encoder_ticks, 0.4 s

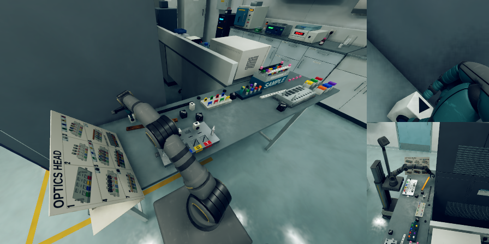R joints -19 49 -7 54 -7 42 20, 673 161 54, 0 0 -100, 100 0 0, 19, tips 13 17 104, 13 61 105, 5 37 63. Torso joints 489. Base. Camera 12 123 583, 62 -32 -72, -45 -89 0
1826,2601,1972,2667,1971,2524,2278,19,13,17,104,13,61,105,5,37,63,489,0,0,2048

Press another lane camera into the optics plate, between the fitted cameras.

1824,2601,1969,2678,1968,2512,2281,11,13,22,104,13,53,105,5,37,62,489,0,0,2048
